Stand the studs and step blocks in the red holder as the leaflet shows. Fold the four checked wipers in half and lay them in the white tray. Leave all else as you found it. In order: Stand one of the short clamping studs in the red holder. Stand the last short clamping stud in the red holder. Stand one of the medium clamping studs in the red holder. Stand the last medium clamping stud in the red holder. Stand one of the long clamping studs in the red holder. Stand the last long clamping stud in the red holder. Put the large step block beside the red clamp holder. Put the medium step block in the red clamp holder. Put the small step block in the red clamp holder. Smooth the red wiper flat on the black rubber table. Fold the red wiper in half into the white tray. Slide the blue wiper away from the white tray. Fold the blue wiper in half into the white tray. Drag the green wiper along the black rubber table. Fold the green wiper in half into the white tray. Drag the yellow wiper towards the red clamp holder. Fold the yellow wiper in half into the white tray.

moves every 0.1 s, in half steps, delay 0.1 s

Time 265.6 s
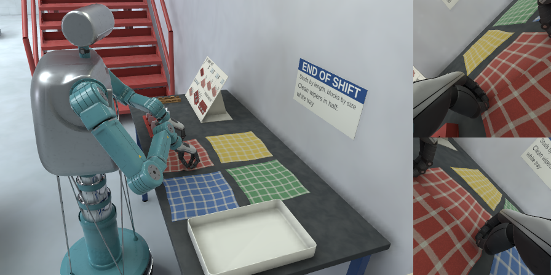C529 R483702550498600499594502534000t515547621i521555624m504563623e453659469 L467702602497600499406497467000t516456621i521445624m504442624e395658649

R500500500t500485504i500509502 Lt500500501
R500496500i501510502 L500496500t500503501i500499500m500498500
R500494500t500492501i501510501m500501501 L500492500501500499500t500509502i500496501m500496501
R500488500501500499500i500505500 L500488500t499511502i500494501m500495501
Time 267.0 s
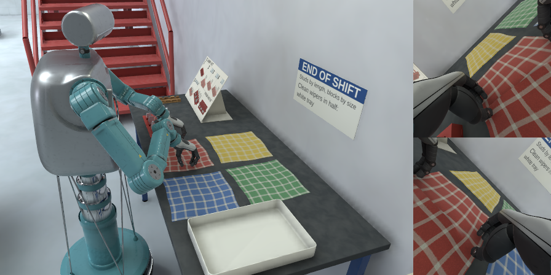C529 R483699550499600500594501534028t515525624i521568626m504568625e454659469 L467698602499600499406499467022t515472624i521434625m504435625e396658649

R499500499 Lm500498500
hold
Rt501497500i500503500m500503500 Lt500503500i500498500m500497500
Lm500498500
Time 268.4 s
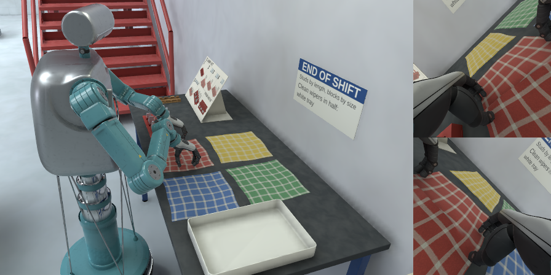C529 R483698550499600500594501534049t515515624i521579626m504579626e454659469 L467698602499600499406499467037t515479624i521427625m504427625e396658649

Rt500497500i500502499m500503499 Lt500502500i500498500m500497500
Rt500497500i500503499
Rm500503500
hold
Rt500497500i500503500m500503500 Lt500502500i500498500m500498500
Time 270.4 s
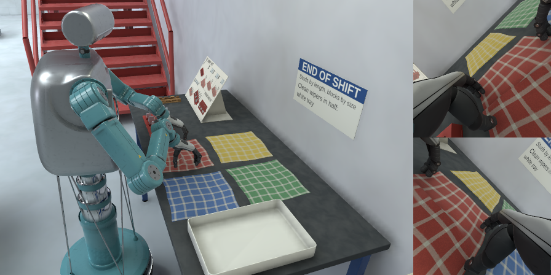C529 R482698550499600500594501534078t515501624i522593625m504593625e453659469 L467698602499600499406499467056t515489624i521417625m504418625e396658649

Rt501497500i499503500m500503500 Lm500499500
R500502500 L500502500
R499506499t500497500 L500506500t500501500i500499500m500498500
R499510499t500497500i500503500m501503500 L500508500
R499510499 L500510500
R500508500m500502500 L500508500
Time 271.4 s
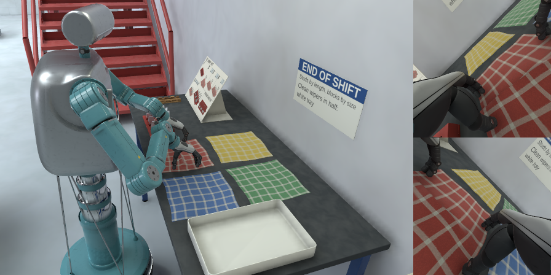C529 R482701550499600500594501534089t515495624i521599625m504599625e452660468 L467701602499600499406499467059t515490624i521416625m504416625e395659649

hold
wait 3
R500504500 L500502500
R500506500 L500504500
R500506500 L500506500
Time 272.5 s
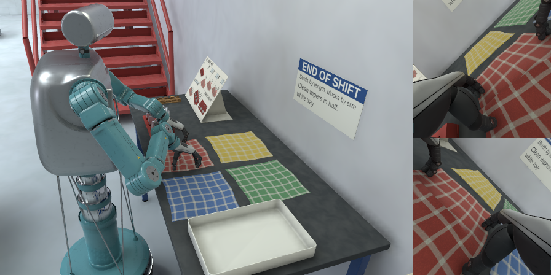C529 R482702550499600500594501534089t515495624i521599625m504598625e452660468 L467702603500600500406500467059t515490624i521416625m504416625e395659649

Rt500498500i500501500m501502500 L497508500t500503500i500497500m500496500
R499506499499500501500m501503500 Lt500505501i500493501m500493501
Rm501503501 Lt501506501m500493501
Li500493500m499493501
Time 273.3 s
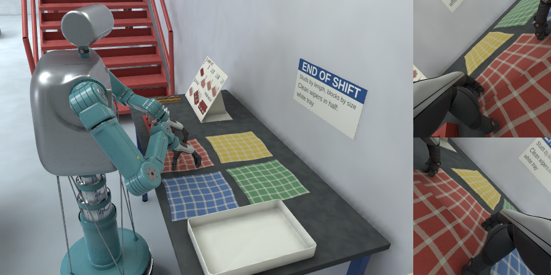C529 R482702550500600500594500533092t515493624i521601625m504599625e452660468 L467702602500600500406500467072t515497625i521406625m504413625e394659649

Rt500499500 Li500499500m500486500
Rm501506500 L501506501t500501500i500503501m500488500
Rt500498500i500501500m501508500 Lt499501500i500501501m500487500
Rm501509500 Lt499502501i500498501m500486500
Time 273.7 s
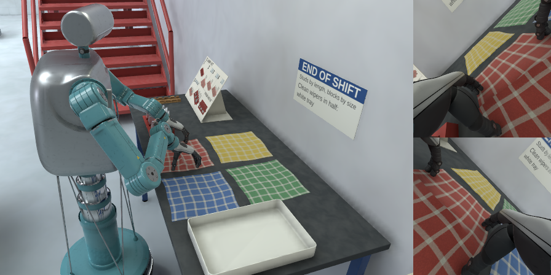C529 R481702550500600500594500533094t515492624i521602625m504600625e452660468 L467702602500600500406500467082t516502624i521405625m504406625e394659649

Rm501510500
L501508501t500501500i500499500m500489499
Rt500498500i500501500m500511499 Lt500504500i500496500m500488499
Lt500505499m500488499
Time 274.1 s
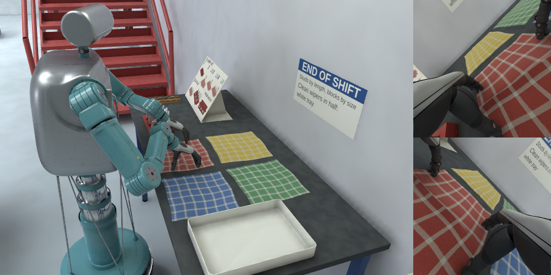C529 R481702550500600500594500533096t515491624i521603625m504603626e452660468 L467702602500600500406500467089t515504625i521402626m504398625e394659649

R503506500 Lt500505499i500496499
L501506501t501504499m500494499
Rt500499500i500501500m500507499 Lt501507498i500495498m500492499
Lt501507498i500493498
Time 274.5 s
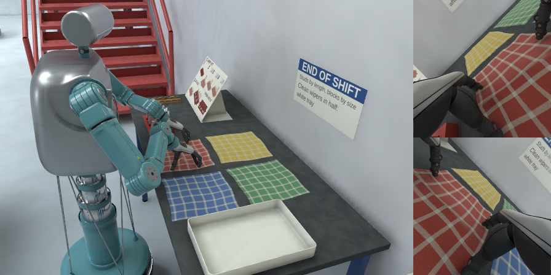C529 R481702550500600500594500533096t515489623i521604625m504608626e452660468 L467702602500600500406500467096t515509624i521399626m504389624e394659649

Lt501506498i500492497m500497500
Rm500504499 L500506503t500501500i500492497m500504501
R503506500 Lt500497501m500506501
Ri500502499m500502499 Li501500500m500508501
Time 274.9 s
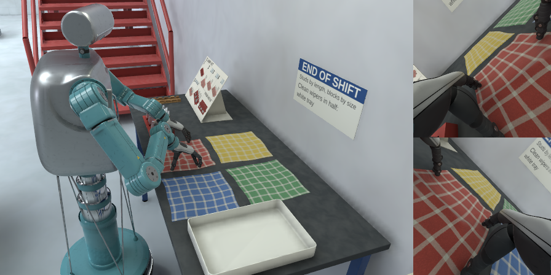C529 R481702550500600500594500533096t515488623i521604625m504610625e452660468 L467702602500600500406500467096t516515622i521391623m504386624e394659649

Rm500501499 L500508500i500504501m500508501
Rm500501499 Lm500509502
Rm500500499 Lt499498501i500502501m500510502
Ri500504499m500500501 Lm500511502
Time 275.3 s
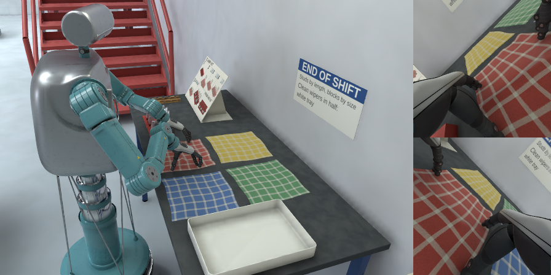C529 R482702550500600500594500533096t515488623i521602625m504609624e452660469 L468702603501600500406501467096t515514622i521394624m504388624e394659649

Ri500505499m500499501 Lm500511502
Lt500497501m500512502
Rm500498500 Lm500512502
Ri501500500m500498501
Ri501500500m500498501 Lm500512503
R499506499i500501500m500497501 L494506500500500503500
R499506499500500500500i500501500m500497501
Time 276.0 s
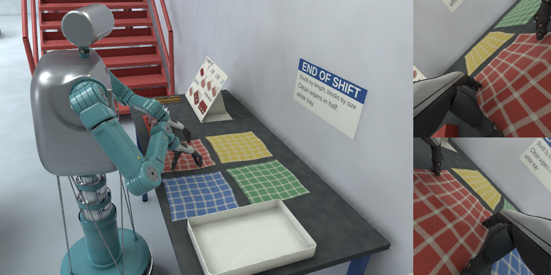C529 R482702550500600500594500533096t515488623i522605625m504609625e452660469 L468702603501600500406501467096t515513623i521394624m504392624e394659649

L493508498500500503500t500498501m499511502
R499506499500500500500m500497501
Rm500496501 L494508500501500501500
R497506497500500500500t501501500 L494508500m500509501
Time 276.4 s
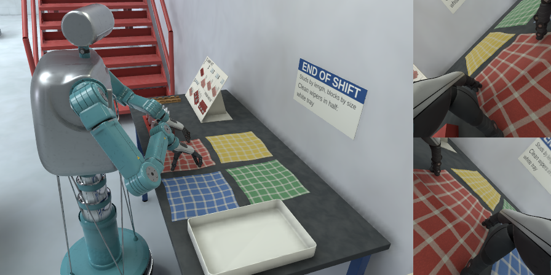C529 R482702550502600501594498533096t515487623i521604625m504608625e451660468 L468702603502600501406502467096t515511623i521394624m504395626e394659649

L493508498t500499500
R497506497500500500500m500496501 L492510497499498501500t499500500m500505500
R496506498 L487508495
R494506497 L485508495t500502499m500503500
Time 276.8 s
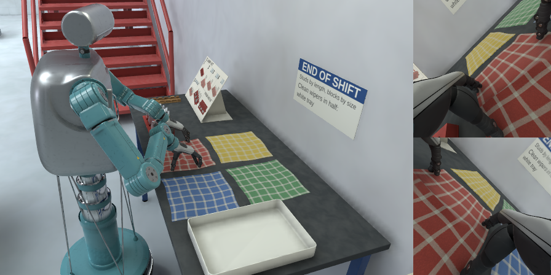C529 R482702550502600501594498533096t515487622i521604625m504607625e451660468 L468702603503600501406503466096t515510624i521394624m504398626e394659649

R494506497m500496501 L486510497m501500500
R494506497m500496501 L486510497t501507498m500498500
R493506498 L486508497t501508498m500498500
R492506497m500496501 L485508495t501509498m500499500
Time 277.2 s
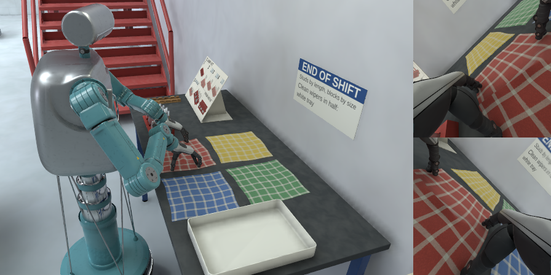C529 R481702550502600501594498533096t515488623i521604625m504607625e451661468 L466702602502600501406502466095t515507624i521394624m504398626e393660649

L486506494t501507498m500499500
L487506495t501505498
R494508497t501499499m500496500
L493506498
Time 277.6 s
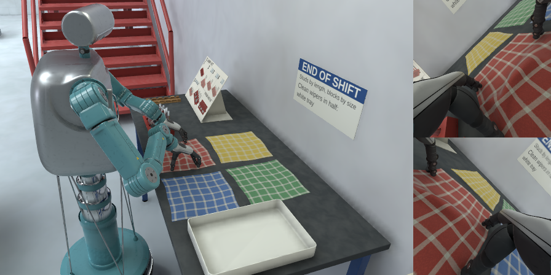C529 R481702550502600501594498533096t515490623i521604625m504606626e451661467 L464702601502600501406502466096t515514623i521394624m504393625e392660649

hold
Rt501501500 Lt500501500
R496506498t501503501 Lm500504501
Lt500499500
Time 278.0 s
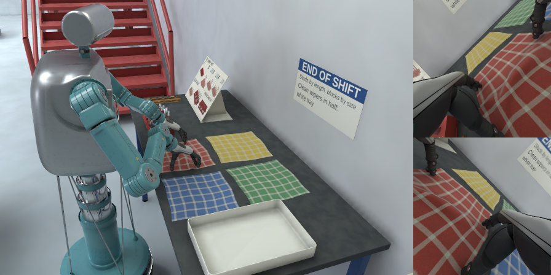C529 R481702549502600501594498533096t515490622i521604625m504606625e450661467 L464702601502600501406502466096t516514622i521394624m504392625e391660649

R496506498t501503501
L496506498t500499500
Lt500498500
Rm500497501 Lt500497501m500505500
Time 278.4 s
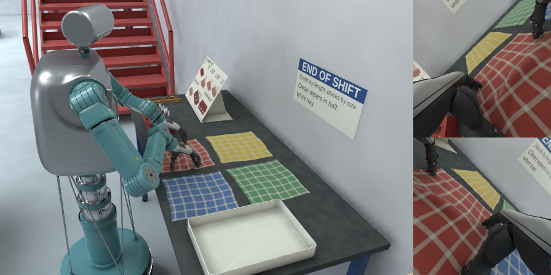C529 R480702549502600501594498533096t515492623i521604625m504606625e450661467 L463702601502600501406502466096t515514622i521394624m504392625e391660649

Lt500496501
Lt500495502
Lt500494502
Lm500503501
Lt501494501
Lt501493501
Rt502501500
Lm500502501
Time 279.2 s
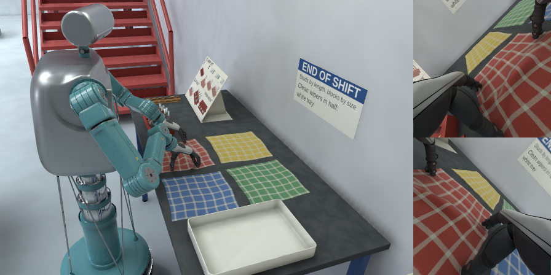C529 R480702549502600501594498533096t515492623i521604625m504606625e450661467 L463702601502600501406502466096t516509623i521394624m504394625e392660649

hold
R497506500500500500500m500497501 Lt500500499
hold
hold
Lt501498501
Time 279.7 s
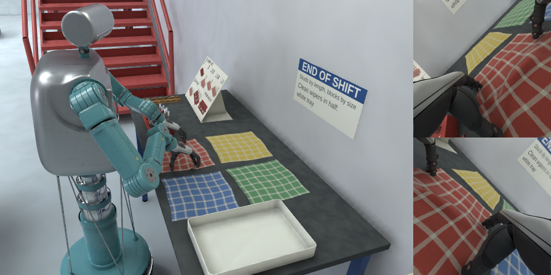C529 R480702549502600501594497534096t516492623i521604625m504606626e450661467 L463702601502600501406502466096t515508622i521394624m504395626e391660649

hold
Lm500501500
Rm500498500
hold
Lt501499500
hold
Lm500500501
hold
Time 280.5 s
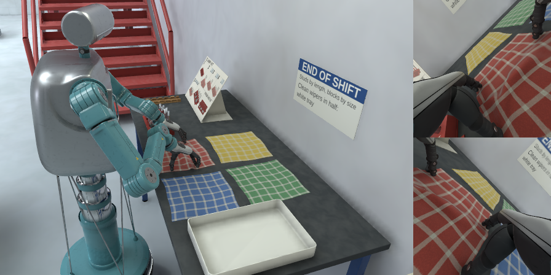C529 R480702549502600501594498534096t516492623i521604625m504606625e450661467 L463702601502600501406502466096t516508623i521394624m504395626e391660649

hold
hold
Lm500499500
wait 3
R500506500t502505502i500497501m500492500 Lt501496501i500503501m500502499
Rm500491500 Lm500503499
Rt500504502i500497500m500495500 Lt500496501i500503501m500505499
R500508500i499500500m500497501 Lm500505500
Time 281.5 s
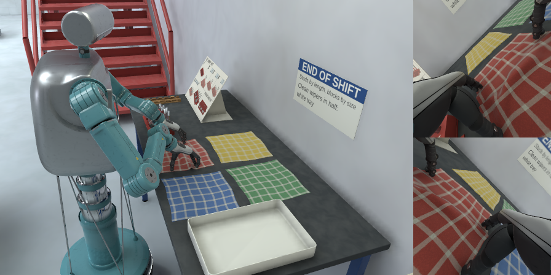C529 R480702549502600501594498534095t516492624i521601626m504601625e450661467 L463702601502600501406502466096t516508623i521397625m504395625e391660649

Ri500500499m500497500 L501506501t500495502i500503500m500506500
R500506500i500500499 L501506501501500501500m500506501
Rt500505500i500497499m500496500 Lt500493503i500505500m500507501
R500506500500500500500t500506501i500498500m500498500
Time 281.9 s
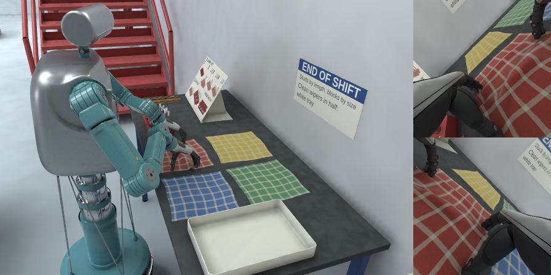C529 R480702550502600501594498534092t515493624i521599625m504600625e451661467 L463702601501600501406501466094t516508624i521399625m504399625e392660648

Rt500517502i500493502m500495501 Lt499495501i500502500m500503500
R501506499t501528502i500486502m500490501 Lt499493501i500503501m500502500
Rt501534501i500482502m500487501 L501508501500500500500t500487502i500506502m500503501
Rt502532500i499484501m500489500 Lt500478502i500512502m500507501
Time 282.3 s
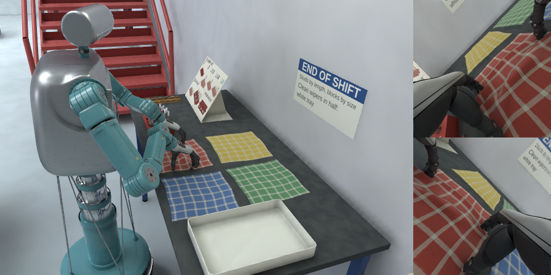C529 R480702550501600501594499534072t514503625i521587627m504593626e451661467 L463702601501600501406501466088t515506625i521403626m504401625e392660648

R506508500497500500500t502528498i499488499m500492499 Lt501471501i499516501m500510500
R507508499t502522497m500495499 Lt501470500i499516501m500510500
R507506499t502515497i500495498m500496499 L503508503t502473499i499514500m500508500
Rt501517495i500487496m500484498 L503508503500500500500t502478498i500511499m500505500
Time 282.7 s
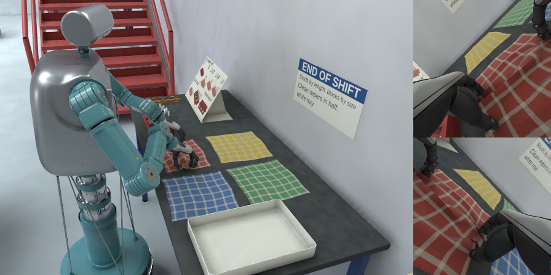C529 R480702550500600500594500534042t516524625i520577627m504585625e451661468 L463702601501600500406501466063t514491626i521415627m504411625e392660648

Rt500508497i500490497m500487499 L503508503t501486498i500507499
R500504500t499496500i500499499m500496500 Lt501493497i500504498m500503499
Rt499487502i501506501m500502501 L500506503501500501500t501489497i500510498m500510499
R501500501t499478503i501515502m500510502 Lt500500499i500503499m500505500
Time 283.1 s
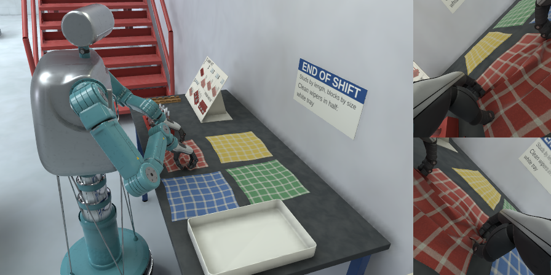C529 R480702549501600500594499534025t516531622i520569624m504573624e451661468 L464702601501600500406501466044t515477624i521421626m504416625e392660649

Rt499474502i501519501m500515501 Lt500514501i500493500m500496501
Rt500474501i500518500m500516501 Lt499524501i500485500m500488501
Rt500478499i500508500m500512500 Lt500521500i501484500m500488500
Rt500484499i500501500m500504500 Lt500517500i501487500m500490500
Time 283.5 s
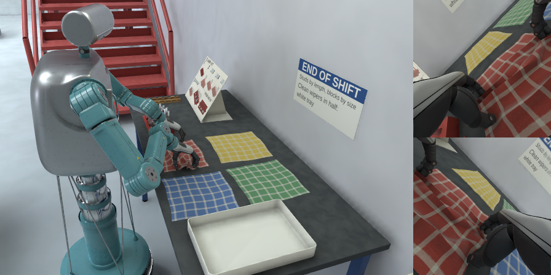C529 R481702550501600500594499534067t515507625i521590625m504589625e451661468 L464702601500600501406501467059t515488625i521415626m504414625e392660649

Ri500499500m500502500 L500504500t500512499i500495499
Rt500509501i500496500m500499500 Lt500508499i500501500m500494500
Rt501523500i499491500m500495499 Li500499500m500497500
Rt501534498i499484499m500491499 Lt500494501i500502501m500501501
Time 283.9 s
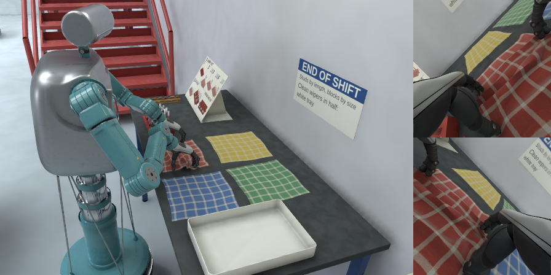C529 R481702550501600500594499534074t515500624i521588625m504590625e451661468 L464702601500600501406501466079t515502624i521408625m504409625e392660648

Rt502532497i499486499m500490499 Lt500487501i500504500m500504500
Rt502526496i500488498m500490499 Lt500485501i500507500m500505500
Rt501512498i500493499m500490500 Lt500488500i500506500
Rt500501500 Lm500505500
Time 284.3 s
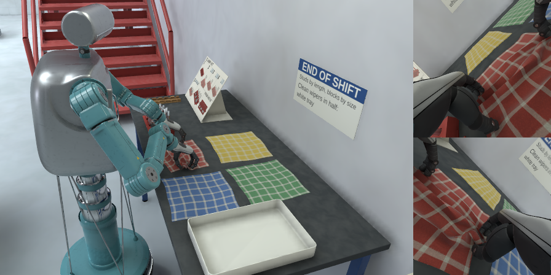C529 R481702550501600500594499534028t517532622i520571624m504578624e451661468 L464702601500600501406500466067t515494625i521412626m504411625e392660648

Rt499495502i500499501m500495501 Lt500495500m500504500
Rt499495502m500496501 Lm500504500
R500502500t499496502 Lt500498500
Rt499497501 Lt500499500
Rm500497500 Li500501500
R499504499500500503500
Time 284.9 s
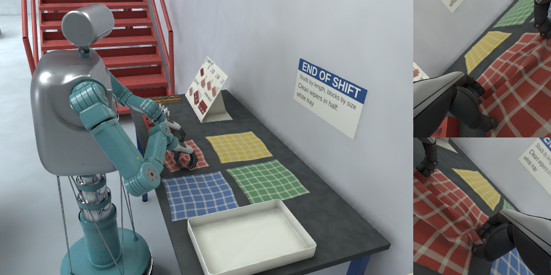C529 R481702550501600500594499534027t516529623i520569625m504572625e451661468 L464702601500600501406500466061t515491625i521413626m504416625e392660648

Rt499497501 Lt500499500
hold
Rt500497501 Lt501500500
hold
Ri501500501 Li500500499
Rt500492501i501505501m500503500 Lt500502500i500499500m500498500
Rt499483501i501513501m500512501 Lt500504500i500497500m500495500
Rt500477500i500518500m500517500 Lt500506500i500496500m500493500
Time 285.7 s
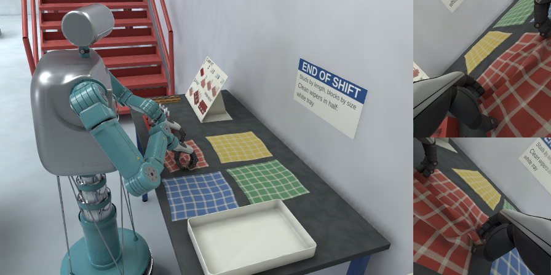C529 R481702550501600500594499534028t516528624i521570626m504571625e451660468 L464702601500600501406500466061t515491624i521413625m504416625e392660648

Rt500477500i500517500m500516500 Lt500507500m500493501
Rt500480499i500512499m500514499 Lt500508500i500497500m500494501
Rt500486499i500506499m501510499 Li500499500m500495500
Rt500490499m501508500 Lt501505499m500495500
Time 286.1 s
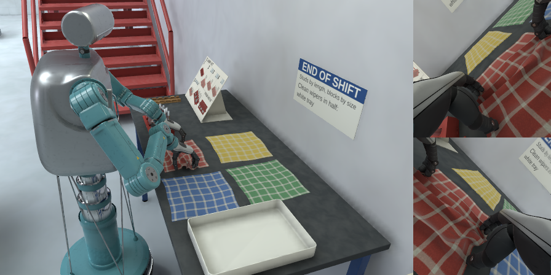C529 R481702550500600500594500534067t515506624i521589626m504587625e451661468 L464702601500600501406500466071t515496625i521409625m504411625e392660648

Ri499500500m501506500 Lm500495500
Rt500499500i500498500m500503500 L501506501m500495500
R501506501t500509501i500495501m500498501 Lt501500500m500495501
Rt500516502i500492501m500495501 L501506501t500498501
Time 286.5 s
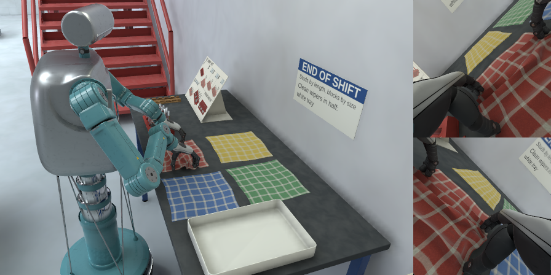C529 R480702549501600500594499534079t515497624i521591625m505592624e451661468 L464702601500600501406501466076t515500624i521409625m504410625e392660648

Rt501520501i500490501m500494501 Lm500494501
R500508500t501517500i500493500 L501508501499500501500t500497501
Rt501512500
R501508499t501508500m500496500 Lt500497500
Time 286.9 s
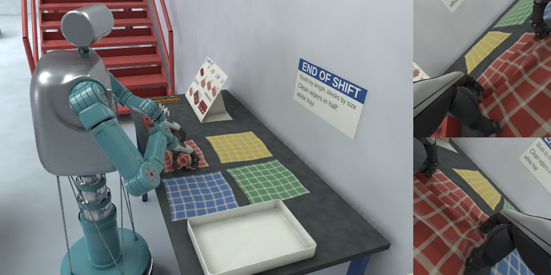C529 R480702550500600500594500534064t515507625i521583626m504588625e451661468 L464702601501600501406501466075t515500625i521409625m504410625e392660648

Rm500495500 Lm500493501
R503506500t500504500i500501500m500497500 Lt500497500
Rt500499500i500506500m500501500 Lt500496500
R501504499t500495500i500509500m500503500
L501506501
Rt500494499m500504500 Lm500492501
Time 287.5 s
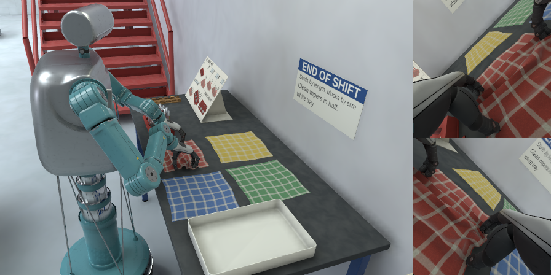C529 R480702550500600500594500534064t515508625i521586626m504588625e451661468 L464702601501600501406501466074t515498624i521409625m504410625e392660648

Rt500494499 L501508501
R500506500t500494499m500504500
Rt500495500i500501500
Rm499504501 Lt500499500m500492500
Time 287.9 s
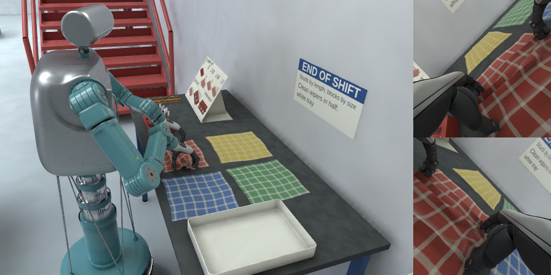C529 R480702550501600500594499534073t515502624i521590626m504590625e451661468 L463702601501600501406501466073t515497624i521409625m504409625e392660648

R503508500i500502500m499505501
Lm500491500
R501506499t501497500i500502500m500507501 Lt500501500i500498500m500491500
Ri500502499m500508500 L504506502
Rt501496499i500503499m500510500 Lt500502500m500491500
R503508500m500511500 L503508503t500504500i500498500m500491500
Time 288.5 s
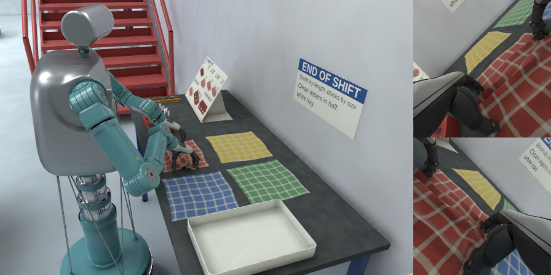C529 R480702550501600500594499534078t515499624i521592625m504591625e451661468 L464702601501600501406501466076t515498624i521407625m504406625e392660648

Rt500495499i500503500m500511500
R503506500500500500500m500511500 L501508501t500506500i500497500m500491500
Rt500497500 L501508501t500506500
Rt500496500i500502500m500510500 Lt500508500i500497500m500492500
